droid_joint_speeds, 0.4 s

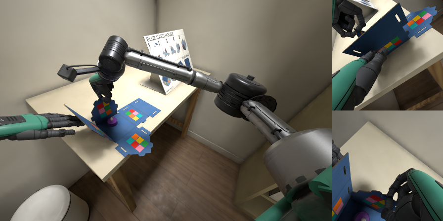R joints 94 28 -74 96 60 -73 41, 583 10 934, 1 1 -100, 90 44 1, 0, tips 18 43 103, 19 57 105, 6 45 63, -10 43 56, -22 42 51. L joints 98 73 -86 121 94 -54 -10, 471 173 888, 1 1 -100, -55 83 0, 30, tips 56 -104 75, 27 -144 97, 4 -153 102, -18 -145 97, -40 -122 86. Torso joints 177. Base. Camera 173 -36 1228, 66 -35 -66, -39 -92 8

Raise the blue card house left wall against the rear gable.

[-0.01, -0.02, -0.01, -0.04, -0.01, 0.02, -0.01, 1.00, 0.000, 0.000, 0.000, 0.000, 0.000, 0.000, 0.000, 0.000, 0.000, 0.000, 0.000, 0.000, 0.000, 0.000, 0.000, 0.00, -0.07, 0.00, -0.02, -0.07, 0.00, 0.10, 0.68, 0.000, 0.000, 0.000, 0.000, 0.000, 0.000, 0.000, 0.000, 0.000, 0.000, 0.000, 0.000, 0.000, 0.000, 0.000, 0.000, 0.000, 0.000, 0.000]
